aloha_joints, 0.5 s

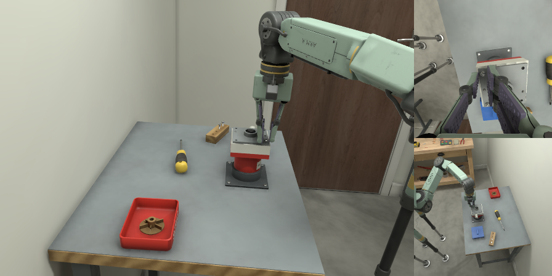R joints -52 112 72 120 62 94 -144, 596 -89 141, 0 0 -100, 95 -30 0, 15. Torso joints 583. Base. Camera 820 630 473, -10 -90 -43, -100 9 4
[-0.916, 1.961, 1.257, 2.087, 1.078, 1.636, -2.515, 0.12, 0.583, 0.000, 0.000, 0.000]

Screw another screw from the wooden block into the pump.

[-0.919, 1.976, 1.273, 2.085, 1.079, 1.617, -2.937, 0.07, 0.584, 0.000, 0.000, 0.000]
